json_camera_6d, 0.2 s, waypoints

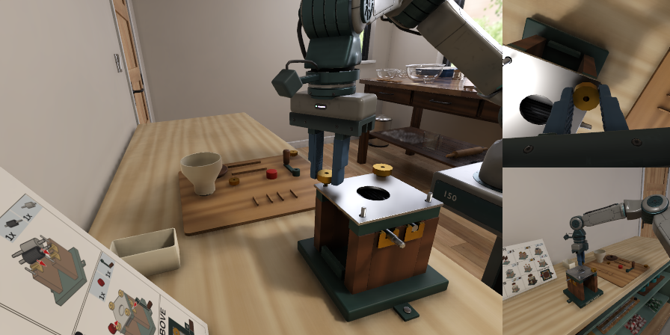R 117 9 422, 6 92 39, -68 -24 69, 27. Base. Camera 342, -6 -92 -39
{"arm": {"position": [0.117, 0.009, 0.422], "rotation": [-0.729, 0.304, -0.614, -0.682, -0.245, 0.689], "gripper": 0.027}, "base": [0.000, 0.000, 0.000]}

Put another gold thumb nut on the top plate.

{"arm": {"position": [0.118, 0.015, 0.424], "rotation": [-0.730, 0.302, -0.613, -0.681, -0.246, 0.690], "gripper": 0.018}, "base": [0.000, 0.000, 0.000]}
